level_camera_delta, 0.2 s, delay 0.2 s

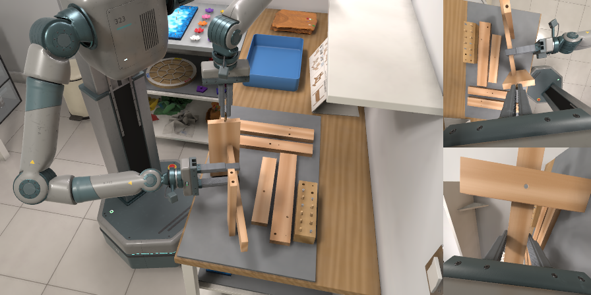R 35 887 773, 99 0 10, 0 100 0, 50. L 5 729 882, 0 100 0, -100 0 -9, 6. Base. Camera 1818, -1 71 71, 100 1 0

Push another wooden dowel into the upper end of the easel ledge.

R500500500500500500490 L500513500500500500494 B500500500
